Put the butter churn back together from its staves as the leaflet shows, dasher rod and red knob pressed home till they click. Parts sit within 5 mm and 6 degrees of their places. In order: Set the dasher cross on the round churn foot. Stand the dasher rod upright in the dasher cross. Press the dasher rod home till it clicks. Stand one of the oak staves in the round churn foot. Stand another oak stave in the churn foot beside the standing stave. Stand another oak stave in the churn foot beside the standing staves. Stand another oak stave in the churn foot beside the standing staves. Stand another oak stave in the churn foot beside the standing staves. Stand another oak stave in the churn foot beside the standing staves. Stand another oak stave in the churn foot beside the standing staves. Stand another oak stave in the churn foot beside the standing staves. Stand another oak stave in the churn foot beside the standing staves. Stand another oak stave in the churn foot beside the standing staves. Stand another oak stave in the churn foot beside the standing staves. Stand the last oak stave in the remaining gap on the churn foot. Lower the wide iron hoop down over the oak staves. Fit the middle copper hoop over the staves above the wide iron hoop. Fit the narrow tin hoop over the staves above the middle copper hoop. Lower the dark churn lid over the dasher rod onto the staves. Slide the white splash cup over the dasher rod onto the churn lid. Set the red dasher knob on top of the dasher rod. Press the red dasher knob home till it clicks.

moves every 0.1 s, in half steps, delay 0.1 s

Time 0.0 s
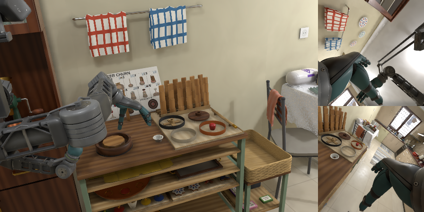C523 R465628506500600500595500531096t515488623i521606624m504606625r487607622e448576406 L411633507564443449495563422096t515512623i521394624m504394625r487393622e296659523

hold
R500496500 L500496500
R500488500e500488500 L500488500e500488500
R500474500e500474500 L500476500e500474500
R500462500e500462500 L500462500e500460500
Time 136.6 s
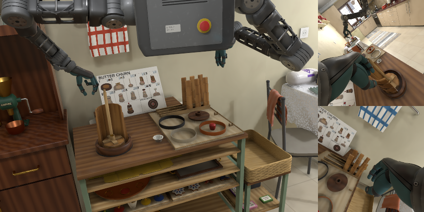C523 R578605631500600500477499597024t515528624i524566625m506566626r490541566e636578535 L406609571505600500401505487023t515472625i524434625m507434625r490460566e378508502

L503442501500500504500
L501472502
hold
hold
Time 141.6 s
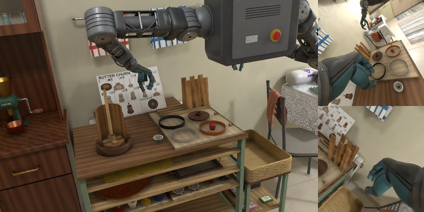C523 R611623664500600500452500588024t515528624i524566625m506566626r490541566e692595588 L478617586501600501427502432023t515472625i524434625m507434625r490460566e450527491

L558508582502468499500
L555508576502470499500
L553508575501470497500
L555508576501468497500
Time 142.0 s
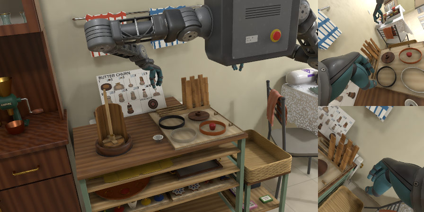C523 R611623664500600500452500588024t515528624i524566625m506566626r490541566e692595588 L488618600501600502442502419023t515472625i524434625m507434625r490460566e445537503

L558510584502466499500
L564512592503462501500
L570512600503460501500
L573512606503456501500e526594620
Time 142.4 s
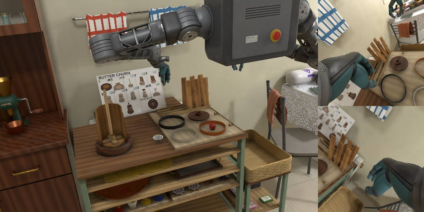C523 R610623664500600500452500588024t515528624i524566625m506566626r490541566e692595588 L501620620501600504466504406023t515472625i524434625m507434625r490460566e444551519

L575512607503456501500e542592626
L575514607503456501500e558586627
L575514607503456501500
L574514605503456501500
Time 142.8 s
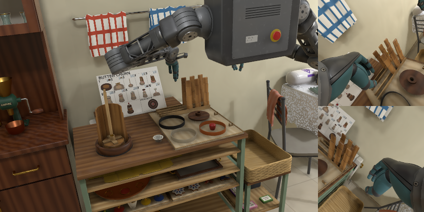C523 R611623664500600500452500588024t515528624i524566625m506566626r490541566e692595588 L516623641500600506496506400023t515472625i524434625m507434625r490460566e452570543

L570512600503458501500
L564512592503462501500
L550510574502470504500e579520581
L536508552501478502500
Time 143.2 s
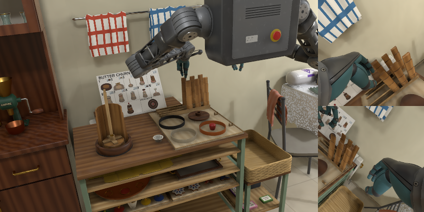C523 R611623664500600500452500588024t515528624i524566625m506566626r490541566e692595588 L530625661499600507524507403023t515472625i524434625m507434625r490460566e470582566

L516506526501488502500
L506502508
hold
hold
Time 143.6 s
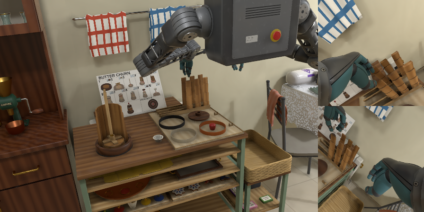C523 R611623664500600500452500588024t515528624i524566625m506566626r490541566e692595588 L534625666498600508531508405023t515472625i524434625m507434625r490460566e478583573

hold
hold
hold
L497502499
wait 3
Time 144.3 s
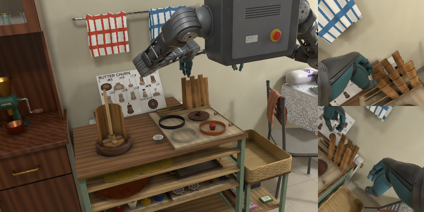C523 R611623664500600500452500588024t515528624i524566625m506566626r490541566e692595588 L533626666498600508531508405023t515472625i524434625m507434625r490460566e478583573

L500522500500496500500
L502544499500492500500
L503558497500492500500
L502554499
L500544500
